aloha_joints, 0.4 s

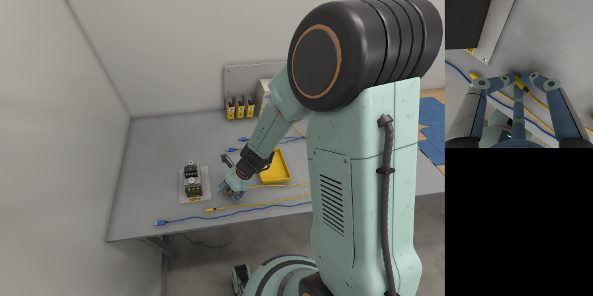R joints -10 27 135 60 18 41, 321 134 867, -1 29 -96, 1 -96 -29, 12, tips 0 -16 146, 11 6 146, -11 6 146. Torso joints 299. Base. Head -8 54. Camera 43 200 1542, 58 -8 -81, -14 -99 0
[-0.177, 0.477, 2.352, 1.054, 0.314, 0.708, 0.08, 0.000, -0.016, 0.146, 0.011, 0.006, 0.146, -0.011, 0.006, 0.146, 0.299, 0.000, 0.000, 0.000, -0.140, 0.940]

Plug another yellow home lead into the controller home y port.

[-0.179, 0.468, 2.353, 1.032, 0.319, 0.732, 0.00, 0.000, -0.010, 0.143, 0.003, 0.002, 0.142, -0.003, 0.002, 0.142, 0.299, 0.000, 0.000, 0.000, -0.140, 0.940]
